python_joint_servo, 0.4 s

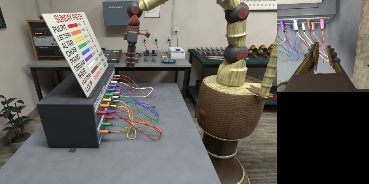R joints 12 11 22 82 -1 58 7, 643 -135 217, 10 -3 -99, -32 -95 0, 25. Torso joints 183. Base. Camera 897 823 494, -27 -87 -42, -95 30 -1
arm.servo_j([0.214, 0.196, 0.392, 1.427, -0.012, 1.020, 0.120])
arm.gripper.move(0.025)
torso.move(0.183)
base.move(0.000, 0.000, 0.000)

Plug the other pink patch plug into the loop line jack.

arm.servo_j([0.198, 0.030, 0.406, 1.573, -0.013, 1.040, 0.146])
arm.gripper.move(0.042)
